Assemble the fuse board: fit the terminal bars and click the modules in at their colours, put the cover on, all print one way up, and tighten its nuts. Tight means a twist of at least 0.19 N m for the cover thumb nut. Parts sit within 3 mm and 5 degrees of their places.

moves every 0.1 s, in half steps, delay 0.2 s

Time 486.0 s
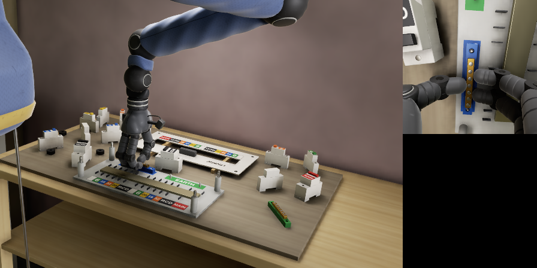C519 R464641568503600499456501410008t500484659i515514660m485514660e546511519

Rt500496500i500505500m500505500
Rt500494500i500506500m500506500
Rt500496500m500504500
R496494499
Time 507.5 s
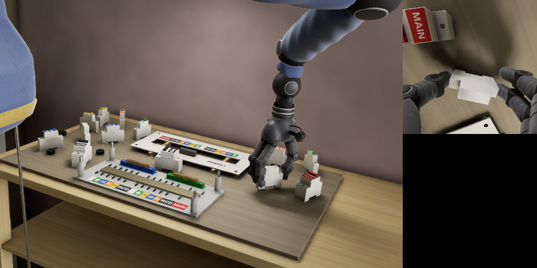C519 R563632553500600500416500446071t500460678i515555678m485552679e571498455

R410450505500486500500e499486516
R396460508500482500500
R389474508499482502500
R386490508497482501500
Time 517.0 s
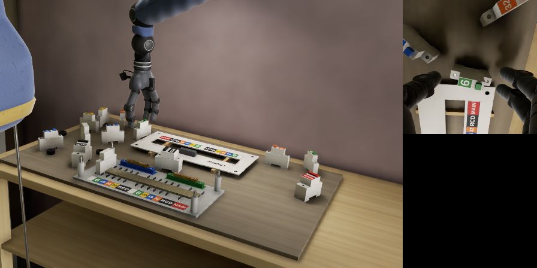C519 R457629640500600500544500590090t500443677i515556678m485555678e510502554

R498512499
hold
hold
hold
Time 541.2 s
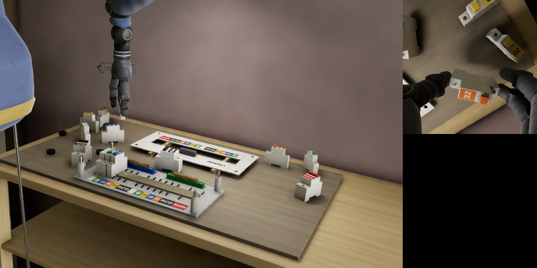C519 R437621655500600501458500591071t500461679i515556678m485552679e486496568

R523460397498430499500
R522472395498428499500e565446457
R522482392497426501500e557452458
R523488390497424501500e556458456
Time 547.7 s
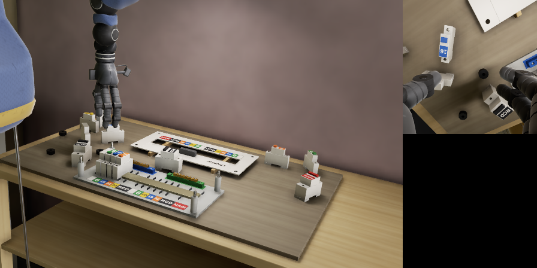C519 R431617609500600499553499415090t500443677i515556678m485555678e508476556

R448498595503456499500
R448498595503456499500
R451498592503458499500
R459506576503466499500
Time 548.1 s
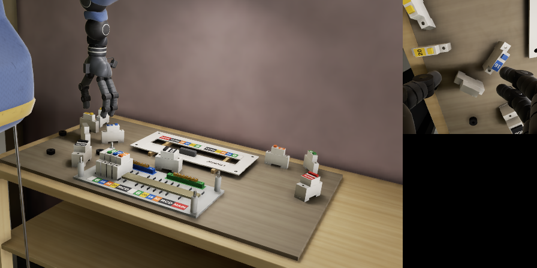C519 R420616631500600499579499438090t500443677i515556678m485555678e488475566

R468512558503474499500
R482516534503484499500
R491514513503492499500
R496508502
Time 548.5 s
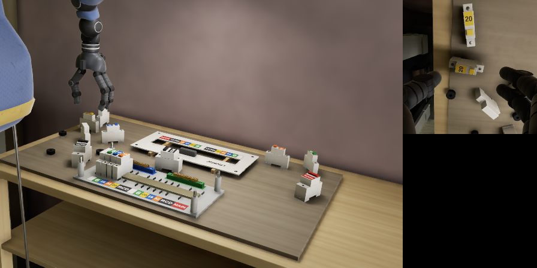C519 R411618649500600499592500462090t500443677i515556678m485555678e469477573

hold
hold
hold
hold
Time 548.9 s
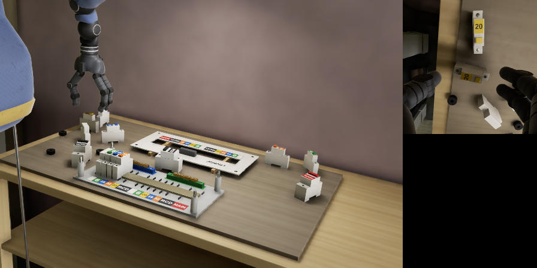C519 R410620651500600500594500465090t500443677i515556678m485555678e466479574

hold
R499512497
R499526497
R498540499
R498548499
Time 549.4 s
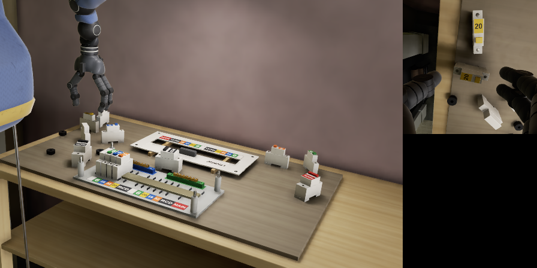C519 R410621651500600500594500465090t500443677i515556678m485555678e467479574

R498548499
R497538498
R497522498e501542503
R497512498e503538499
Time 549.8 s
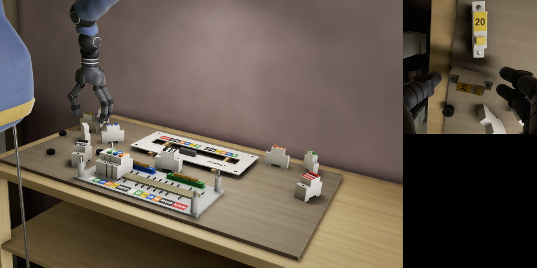C519 R410632651500600500594500465090t500443677i515556678m485555678e465487575

R498504499
hold
hold
Rt500513500m500489500
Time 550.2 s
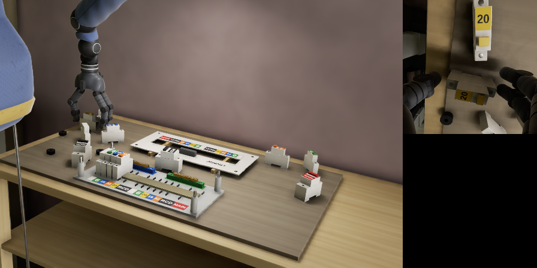C519 R410636651500600500594500465090t500443677i515556678m485555678e466492575

Rt500521501m500485501
Rt500523500m500480499
Rt500522499m500480497
Rt500525496m500479497
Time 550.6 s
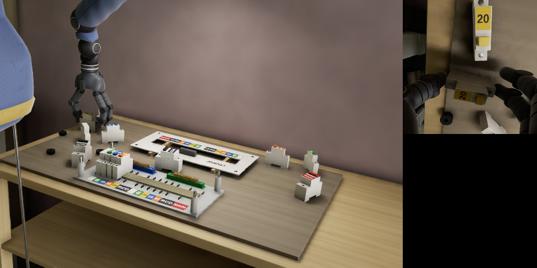C519 R410636651500600500594500465076t500454677i515556678m485548678e466492575

hold
Rt500521496m500476497
Rt500519496m500474497
Rt500518496m500473497
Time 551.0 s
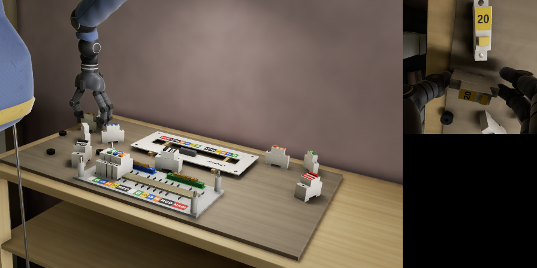C519 R410635651500600500594500465071t500461679i515556678m485553679e466492575

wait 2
R498496499
R498492499
R497484498
R498472496
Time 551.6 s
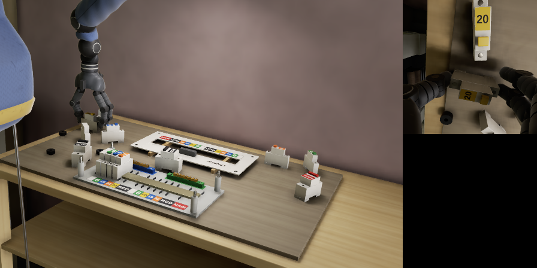C519 R410635651500600500594500465070t500461679i515556678m485553679e466492575

R501454491500504500500
R507436483500508500500
R519426460500516500500
R534428438499526502500
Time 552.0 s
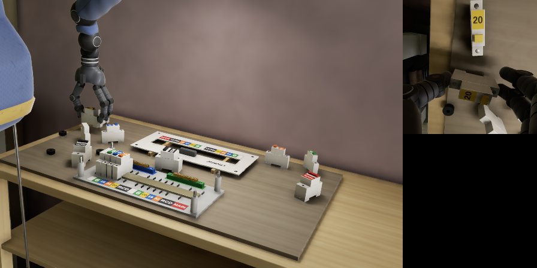C519 R411628650500600500593500463070t500461679i515556678m485553679e468488574

R542436422499534502500
R549450412498538499500
R551462406497540501500
R550472404497542501500
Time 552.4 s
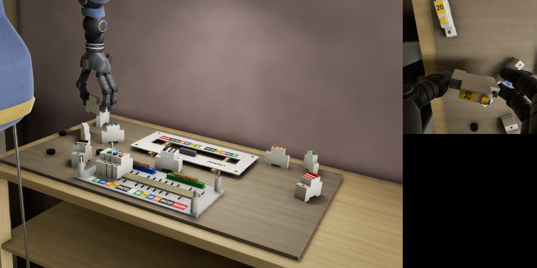C519 R419613635500600501583501444070t500461679i515556678m485553679e485478568

R550482404497542501500
R551490402497542501500e579498450
R552494400498544499500e579504447
R552496400497544498500e578510444
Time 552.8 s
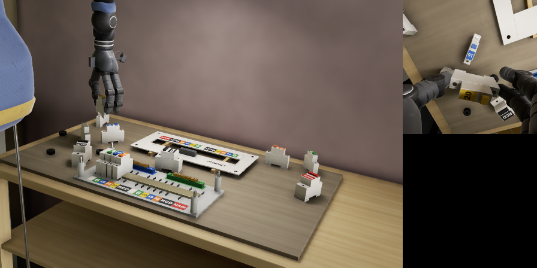C519 R430608614499600501562501421070t500461679i515556678m485553679e506475556

R552500400496542499500e575512442
R554500401497542501500e574512436
R553498403497544501500e574510432
R551498402497544501500e567512432
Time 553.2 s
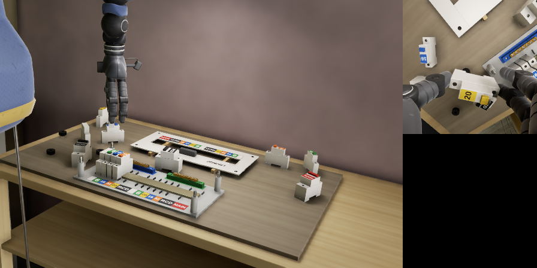C519 R443608593500600501533501405070t500461679i515556678m485553679e524476543

R551498402498542499500e568510427
R552500400498542499500e567510422
R553500403498542499500e564508418
R549506408498540499500
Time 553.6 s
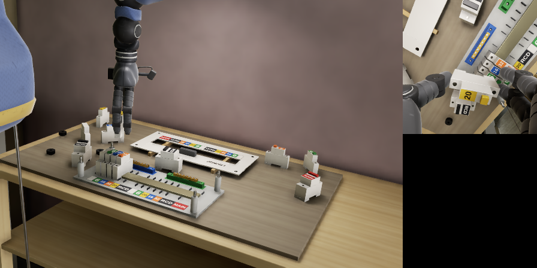C519 R455608571500600501500501400070t500461679i515556678m485553679e540477528

R536536428497530501500
R521568454497520501500
R509576479498510499500
R502568494e501546503
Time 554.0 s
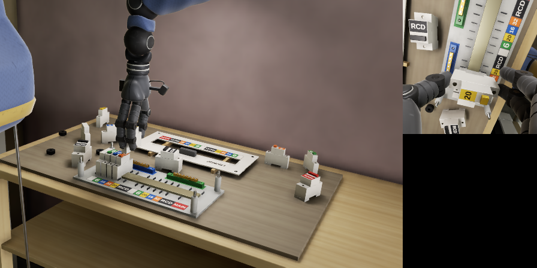C519 R465614553499600500473500404070t500461679i515556678m485553679e552481511

R498546499e501528503
R497524498
R497508498
hold
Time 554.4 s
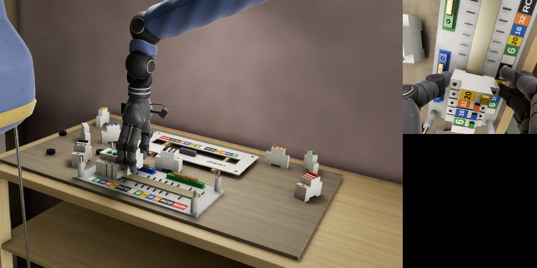C519 R466628552500600500470500404070t500461679i515556678m485553679e552492512

hold
hold
hold
hold
R489498502
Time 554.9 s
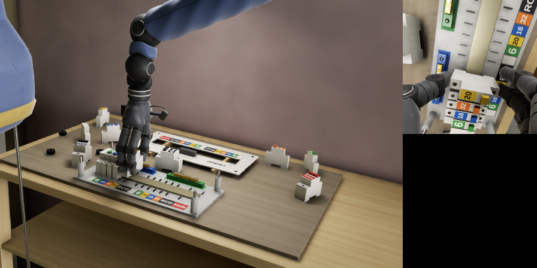C519 R466629552500600500471500404070t500461679i515556678m485553679e552493512

R481498507499498502500
R481508507
R487518506500498500500
R493516503
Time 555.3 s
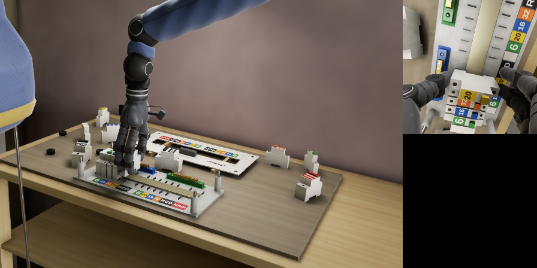C519 R463629553499600499471499404070t500461679i515556678m485553679e551493513

R498510499
R498508496
R497508498
R498508499
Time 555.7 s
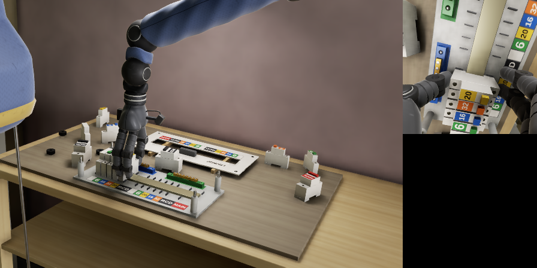C519 R463633554499600499472499404070t500461679i515556678m485553679e550496515

R498512499
R497512498
hold
hold
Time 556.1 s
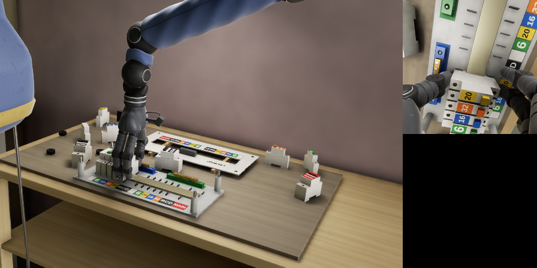C519 R462634554499600500472499404070t500462678i515556678m485553679e550497515

R497506498t500509499m500486500
R497500498t500499500m500499500
R498498496t500498500i500502500m500501500
R498498496t500497500i500503500m500502500
R496490495t500497500i500504500m500503500
R494482494i500501500
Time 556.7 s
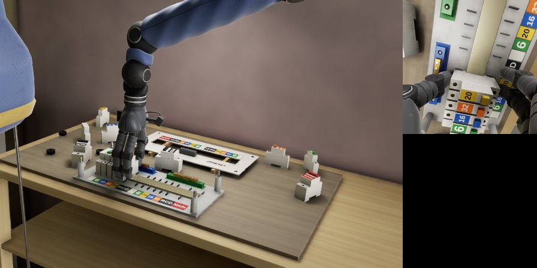C519 R463634554499600499472499404073t500460678i515556678m485555679e550497515

Ri500497500m500501500
R497494498m500497500
R497496498m500497500
hold
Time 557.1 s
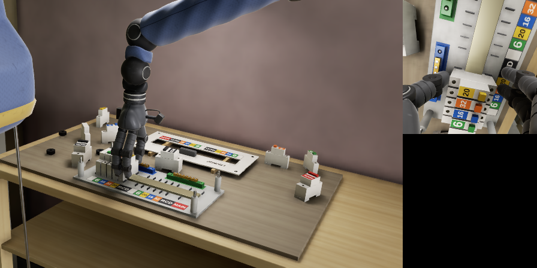C519 R462632553499600500472499404079t500457678i515558678m485557679e550496515

Rt500501500
hold
Rt500502500
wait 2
R497486498t500504500i500498500m500498500e505486496
R497470498i500499500m500499500
R499446502500506500500
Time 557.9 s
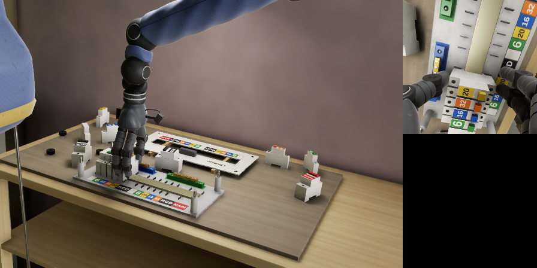C519 R462631553499600499472499404076t500456679i515556678m485554679e550496515

R507430507500518500500
R522446522500544500500t500491500
R534474535500568500500t500487499e514488476
R540492541500578500500t500487498m500501499e511496481
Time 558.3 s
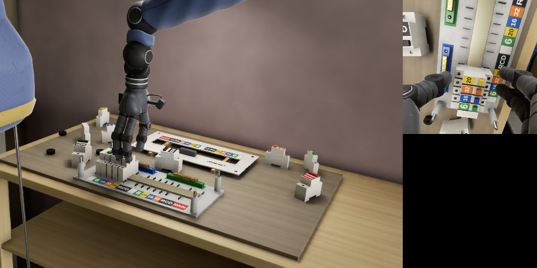C519 R464620554499600500462500408072t500460679i515555678m485554679e551488512

R542496542499580497500
R541498539499580497500t500496499
R539496538500578500500
R541496539500580500500
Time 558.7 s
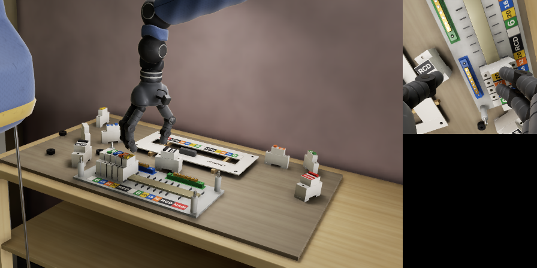C519 R473618563499600500416499445086t500446677i515555678m485554678e554487509

R540498537501578498500
R534500535501570498500
R529502529501560498500
R518508519501540498500e502502501
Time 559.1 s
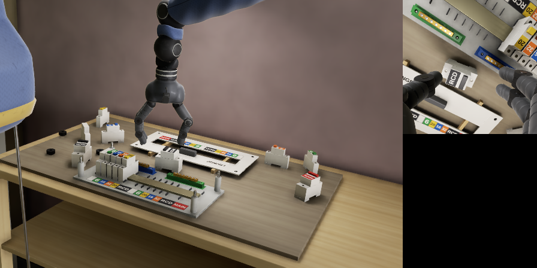C519 R483618572499600500400499502087t500445677i515555678m485555678e556490505

R509514508501520498500e499498504
R501508503e499504502
R498502499500502500500
hold
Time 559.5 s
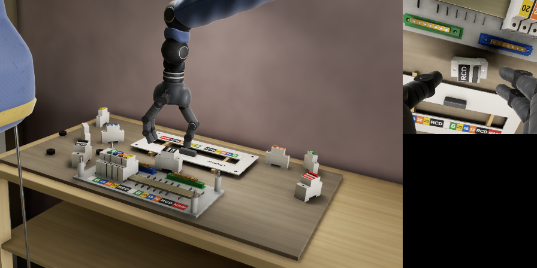C519 R487621576500600500404500528087t500445677i515555678m485555678e556491505

hold
R497508498
R497522498
R498538499
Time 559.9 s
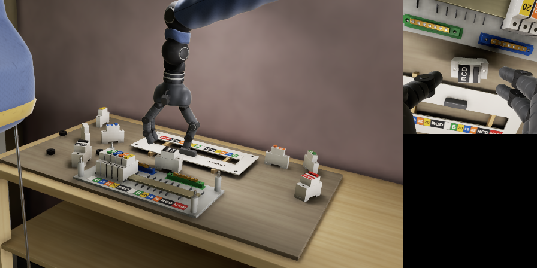C519 R487621576499600500404500529087t500445677i515555678m485555678e556491505

R497548501
R498546499
R498536499
R497524498
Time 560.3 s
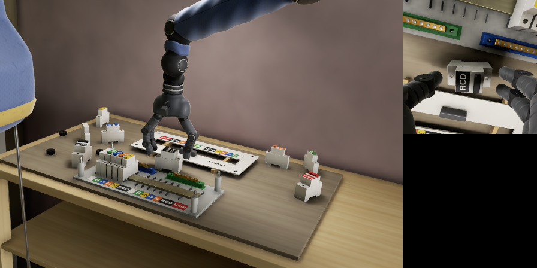C519 R487631576499600499404500529087t500445677i515555678m485555678e555497506

R497512498e500506500
hold
hold
hold
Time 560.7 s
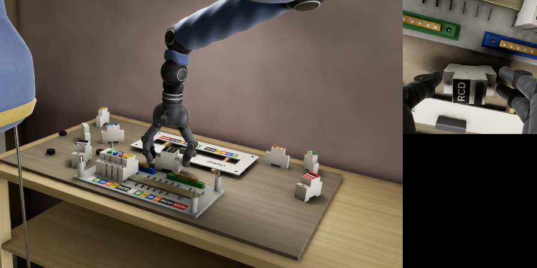C519 R487636576499600500404500529087t500445677i515555678m485555678e554500507

hold
Rt500505500i500495500m500495500
hold
Ri500495500m500495500
Rt500505499i500495500m500495500
Rt500505497i500495498m500495498
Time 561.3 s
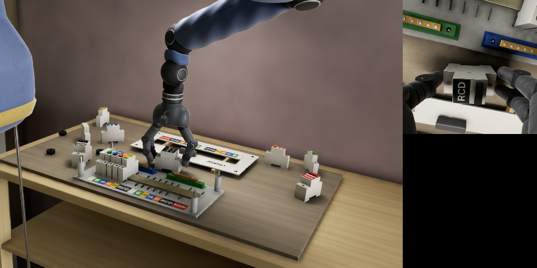C519 R487636576499600500404499529081t500448677i515552678m485551678e554500507

Rt500505496i500495497m500495496
Rt500502500i500500501m500499500
Rt500513500i500492501m500492501
Rt500524497i500483499m500483500
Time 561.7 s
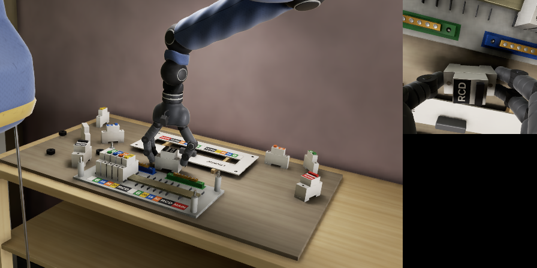C519 R487636576499600500404499529073t500451675i515547677m485547676e554500507

Rt500531493i500476496m500476497
Ri500476496m500476496
Rt500530491i500475496m500475496
hold
hold
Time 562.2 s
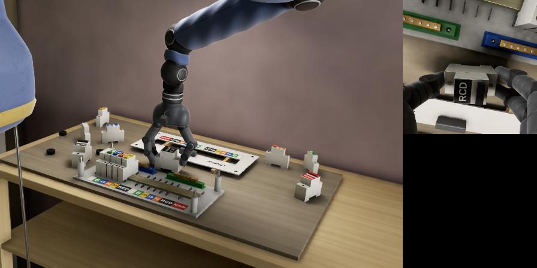C519 R487636576499600500404499529070t500454676i515547678m485547678e554500507

R497494501
R497490501
R498482499
R498472496500498500500
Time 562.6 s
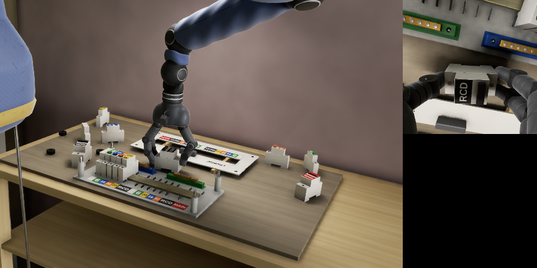C519 R487636576499600500404499529070t500455675i515547678m485547678e554500507

R493454493500492500500
R488434485500480500500
R478424468500458500500e510452485
R469428453498436499500e506452487
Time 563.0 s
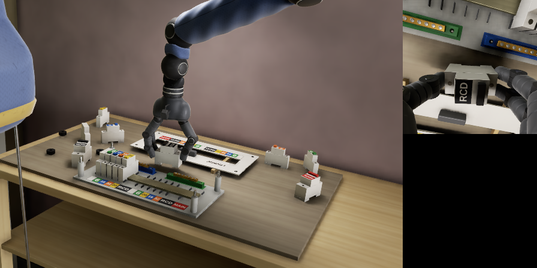C519 R487631576499600500404499527070t500455675i515547678m485547678e555497506

R466446446498424499500e506460487
R464466442498420499500e506478487
R465482445500420500500e504488491
R464502442497420501500e503496495
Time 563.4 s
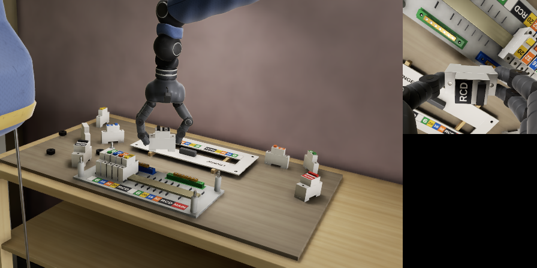C519 R481616566500600500402500482070t500455675i515547678m485547678e557487503

R465516445497422501500e500510500
R465534448499426502500e498524503
R473548458499444502500e498532506
R483554472500464500500
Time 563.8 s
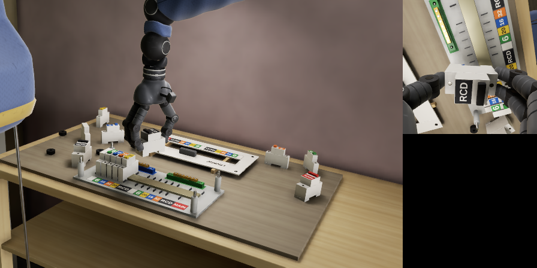C519 R474616554500600500430500429070t500455675i515547678m485547678e557486503

R488546485500482500500
R496526495
R498510499500500500500
hold
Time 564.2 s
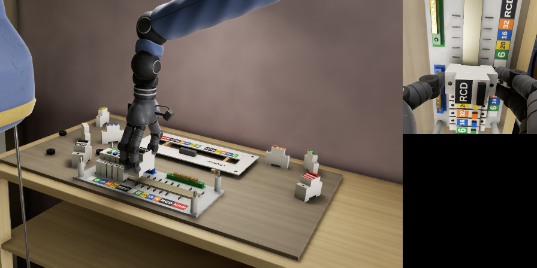C519 R470627548500600499455499411070t500455675i515547678m485547678e556493505

hold
hold
R489496502
R481498507499500502500
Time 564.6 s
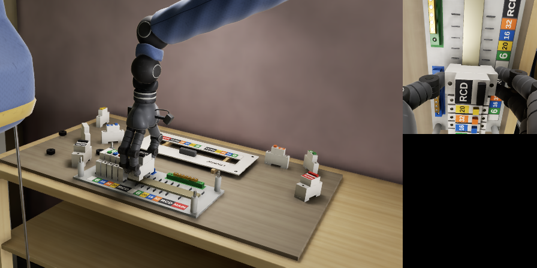C519 R470629548500600499455499411070t500455675i515547678m485547678e556494505

R482508509
R488518507499500502500
R493518500
R497510498
